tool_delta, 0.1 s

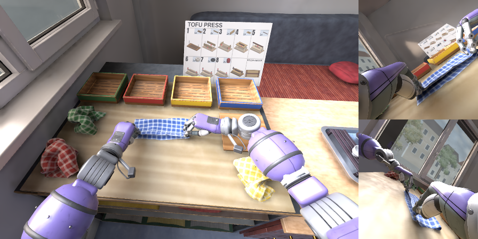R 32 501 346, -59 80 10, -75 -59 28, 0, tips 13 51 121, 22 50 126, 2 53 128, -12 47 122. L -168 502 350, 10 82 57, -14 57 -81, 0, tips 14 -48 123, 23 -51 126, 4 -47 126, -13 -47 122. Base. Head 0 50. Camera 539, 0 77 64, 100 0 0

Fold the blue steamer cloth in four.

R501500500500500500500t508532479i496474486m503481489r500501500 L500501499500500500500t507464476i494528485m502512492r500500500 E500500
